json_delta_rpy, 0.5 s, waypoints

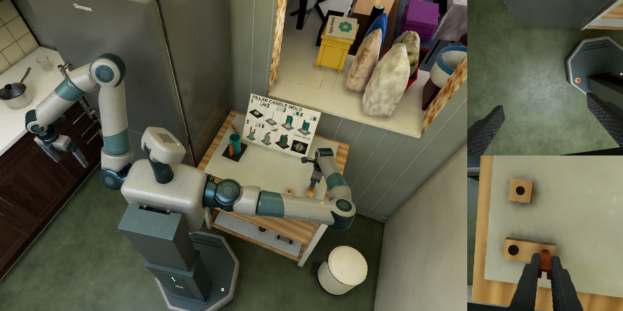R 415 -617 90, 0 0 -100, 98 -19 0, 17. L 98 477 423, 1 0 -100, 0 -100 0, 128. Base. Camera -444 -397 1445, 57 14 -81, 22 -98 -2

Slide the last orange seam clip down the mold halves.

{"right": {"position": {"x": 8.8, "y": 18.4, "z": 46.5}, "rotation": {"roll": 0.0, "pitch": -0.1, "yaw": -3.8}, "grip": 0.00}, "left": {"position": {"x": -0.1, "y": -0.1, "z": 0.1}, "rotation": {"roll": -0.1, "pitch": 0.0, "yaw": 0.0}}, "base": {"forward": 0.0, "left": 0.1, "turn_left": 0.0}}
